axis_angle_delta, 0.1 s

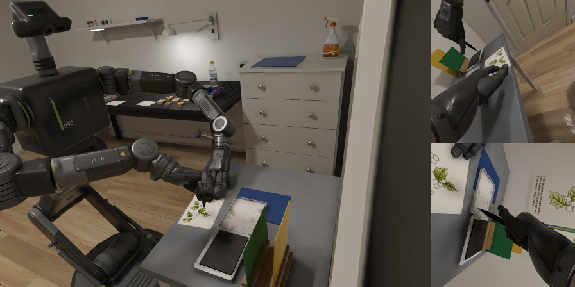R 675 -134 109, 60 -47 -65, 61 79 -2, 0, tips 64 96 80, 23 46 56, 5 45 53, -12 42 46, -29 43 50. L 556 109 -11, 1 -13 -99, -18 97 -13, 26, tips 61 -93 84, 32 -127 111, 5 -142 113, -21 -129 112, -30 -51 100. Base. Camera 967 -564 562, -45 77 -45, 89 44 -12

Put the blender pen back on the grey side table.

right position: 0.0 0.1 0.0; rotation: -0.98 0.10 0.14 0.1; thumb: 0.0 0.0 0.0; index: 0.0 0.1 0.0; middle: 0.0 0.3 -0.1; ring: 0.0 0.2 -0.1; little: 0.0 0.1 0.0
left position: -0.1 3.7 -0.6; rotation: 0.24 0.09 -0.97 6.2; gripper: 2.3; thumb: 0.1 0.0 0.0; index: 0.0 0.4 0.2; middle: 0.0 0.3 0.3; ring: 0.0 0.4 0.3; little: 0.0 0.0 0.0
base: 0.0 0.0 0.0
